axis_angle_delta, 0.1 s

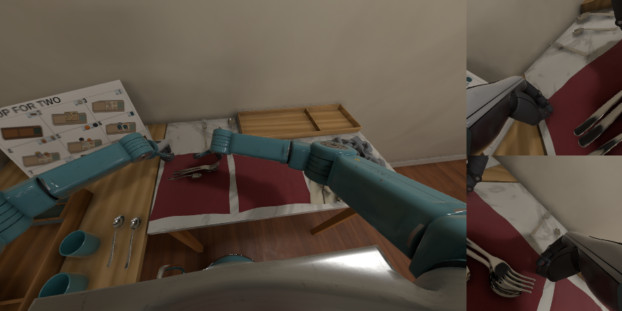R 542 -1 864, -2 0 -100, 100 0 -2, 0, tips 14 40 124, 22 54 126, 4 54 125. L 550 216 863, -2 0 -100, -100 0 2, 0, tips 11 -47 121, 22 -48 124, 4 -56 126. Base. Camera 127 -9 1402, 60 -8 -79, -13 -99 0

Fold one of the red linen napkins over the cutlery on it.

right position: 0.1 0.0 0.0; gripper: 0.9; thumb: 0.1 -0.7 0.0; index: 0.0 0.7 0.0; middle: 0.0 0.7 0.0
left position: 0.3 0.1 0.0; gripper: 1.4; thumb: 0.2 1.7 0.2; index: 0.3 -1.5 0.3; middle: 0.0 -0.7 0.0
base: 0.0 0.0 0.0
